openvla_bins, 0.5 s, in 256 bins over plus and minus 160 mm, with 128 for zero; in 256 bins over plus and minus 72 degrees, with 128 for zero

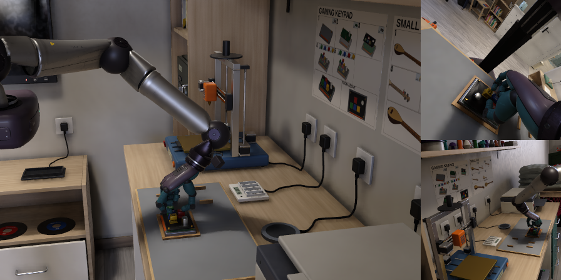R -90 198 1352, 0 95 31, -95 9 -30, 13, tips 17 27 106, 18 66 107, 7 44 73, -10 40 64, -21 39 59. Base. Camera 1441, 0 -95 -31

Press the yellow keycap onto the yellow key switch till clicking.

130 139 132 128 128 128 35 128 128 128 128 128 128 127 128 128 128 129 130 128 128 128 128 128 128
